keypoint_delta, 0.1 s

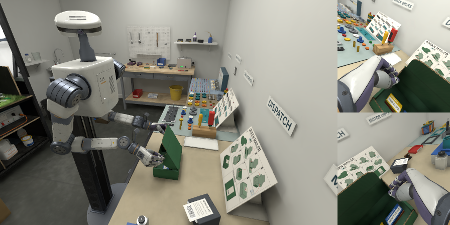R -34 654 683, 82 47 33, 37 0 -93, 1, tips 16 39 125, 21 56 127, 4 53 125, -13 47 121, -27 49 110. L 3 653 895, 67 47 -58, -66 1 -75, 1, tips 16 -38 125, 21 -55 126, 4 -53 126, -13 -50 121, -27 -49 109. Base. Camera 812, 0 47 88, 100 -1 0

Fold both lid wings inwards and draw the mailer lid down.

R491523507500500497497500506t500513496i500490497m500499499r500500500l500500500 L490523498500501502494501495t500486495i499509497m500504498r500500500l499499500 B500500500
